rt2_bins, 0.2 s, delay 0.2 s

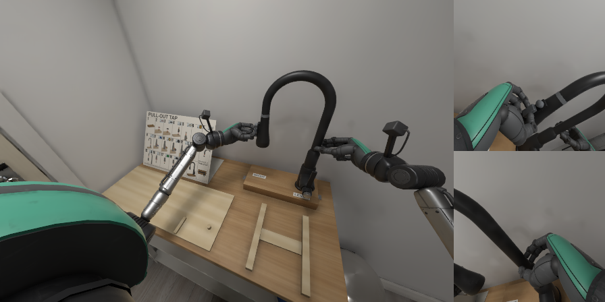R 630 17 1032, 15 90 -40, 99 -16 1, 18, tips 22 29 124, 23 63 125, 6 61 124, -10 41 61, -22 40 55. L 596 228 1053, 27 -96 -5, -96 -28 2, 4, tips 17 -33 106, 18 -59 108, 7 -45 63, -10 -43 56, -22 -41 51. Base. Head 32 31. Camera 118 47 1338, 67 46 -59, 53 -84 -5

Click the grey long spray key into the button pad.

0 128 128 128 128 128 128 245 128 128 128 128 128 128 128 128 128 128 128 128 128 128 128 128 128 128 128 128 128 239 128 131 129 128 125 129 128 128 128 128 128 128 128 128 128 128 128 128 128 128
